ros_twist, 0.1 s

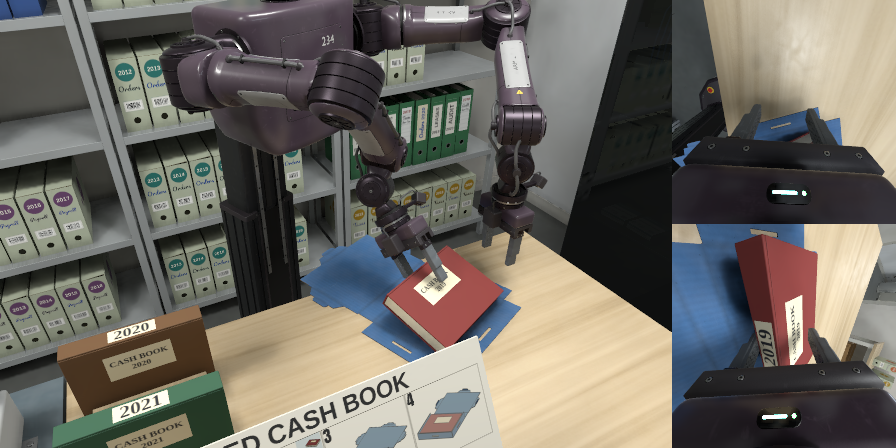R 422 1 66, 65 0 -76, 76 0 65, 68. L 482 187 61, 0 0 -100, 92 -38 0, 64. Base. Camera 821 -669 693, -58 61 -54, 74 68 -3

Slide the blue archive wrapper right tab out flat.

right_twist: {linear: {x: -0.038, y: -0.004, z: -0.049}, angular: {x: 0.00, y: 0.00, z: 0.00}}
right_gripper: {position: 0.068}
left_twist: {linear: {x: 0.041, y: -0.077, z: -0.003}, angular: {x: -0.01, y: 0.01, z: -0.61}}
left_gripper: {position: 0.059}
cmd_vel: {linear: {x: 0.000, y: 0.000}, angular: {z: 0.00}}
